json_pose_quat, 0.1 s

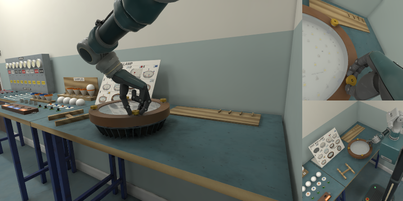R 358 -239 102, 0 1 -100, 74 -67 -1, 17, tips 13 30 124, 24 60 125, 7 65 126, -11 43 56, -22 42 51. Base. Camera -85 -576 249, 83 52 -21, 52 -85 -5
{"arm": {"position": [0.358, -0.239, 0.102], "rotation": [0.005, -0.913, -0.408, -0.004], "gripper": 0.017, "thumb": [0.013, 0.030, 0.124], "index": [0.024, 0.060, 0.125], "middle": [0.007, 0.065, 0.126], "ring": [-0.011, 0.043, 0.056], "little": [-0.022, 0.042, 0.051]}, "base": [0.000, 0.000, 0.000]}

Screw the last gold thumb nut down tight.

{"arm": {"position": [0.357, -0.239, 0.101], "rotation": [0.005, -0.964, -0.268, 0.000], "gripper": 0.002, "thumb": [0.018, 0.042, 0.121], "index": [0.023, 0.057, 0.124], "middle": [0.006, 0.055, 0.123]}}
